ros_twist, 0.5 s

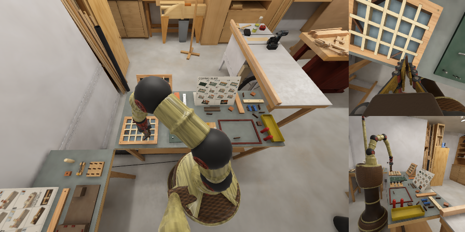R 429 313 980, -1 -1 -100, 19 -98 1, 7. Base. Camera 42 182 1890, 48 -11 -87, -22 -98 0

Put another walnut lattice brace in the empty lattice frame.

twist: {linear: {x: 0.041, y: 0.217, z: -0.072}, angular: {x: 0.00, y: 0.01, z: 0.53}}
gripper: {position: 0.000}
cmd_vel: {linear: {x: 0.000, y: 0.000}, angular: {z: 0.000}}
